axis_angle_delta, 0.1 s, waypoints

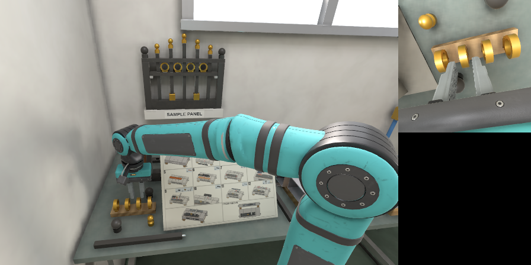R 524 240 83, 1 0 -100, 34 94 0, 24. Base. Camera -70 323 615, 78 -44 -44, -47 -88 3

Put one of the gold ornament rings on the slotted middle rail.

position: 0.0 0.0 -2.3; rotation: -0.08 0.09 -0.99 0.5
base: 0.0 0.0 0.0
